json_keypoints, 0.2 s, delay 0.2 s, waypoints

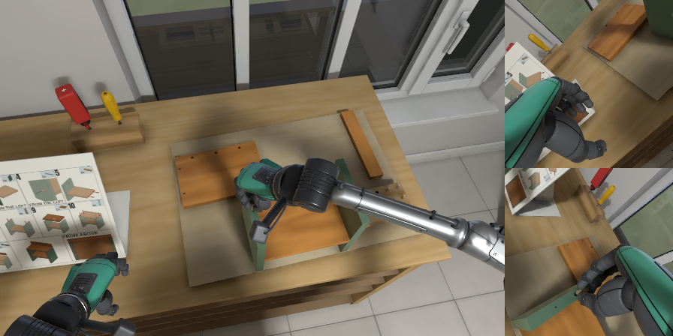R 581 17 244, -1 0 -100, 82 58 0, 0, tips 15 38 124, 24 54 126, 6 53 125, -10 40 65, -22 39 58. L 486 306 185, 0 0 -100, -97 24 0, 52, tips 15 -13 125, 20 -80 126, 4 -80 125, -13 -80 121, -27 -83 110. Base. Camera 304 85 880, 49 -11 -87, -21 -98 1
{"right": {"points": [581.4, 16.8, 364.0, 572.6, 11.4, 244.0, 588.9, 23.0, 243.9], "thumb": [15.4, 38.3, 124.0], "index": [24.3, 53.6, 125.5], "middle": [5.9, 53.1, 125.4], "ring": [-9.8, 40.0, 64.6], "little": [-21.6, 39.2, 58.1]}, "left": {"points": [486.8, 306.1, 305.4, 451.4, 314.6, 185.5, 521.1, 297.0, 185.3], "thumb": [15.0, -13.4, 124.9], "index": [20.5, -80.2, 125.6], "middle": [3.7, -80.3, 125.5], "ring": [-12.9, -80.4, 121.4], "little": [-27.2, -82.8, 109.5]}, "base": [0.0, 0.0, 0.000]}

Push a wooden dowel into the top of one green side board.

{"right": {"points": [581.0, 16.3, 355.7, 572.1, 10.2, 235.7, 588.6, 22.0, 235.6], "thumb": [15.4, 39.3, 124.5], "index": [24.0, 52.8, 125.2], "middle": [5.9, 52.7, 125.2], "ring": [-9.9, 40.1, 65.0], "little": [-21.1, 39.3, 59.4]}, "left": {"points": [485.9, 305.9, 305.0, 451.0, 314.0, 185.0, 520.9, 297.1, 185.1], "thumb": [14.9, -13.5, 124.9], "index": [20.4, -80.3, 125.6], "ring": [-12.8, -80.6, 121.4], "little": [-27.1, -82.8, 109.5]}, "base": [0.2, -0.3, 0.001]}
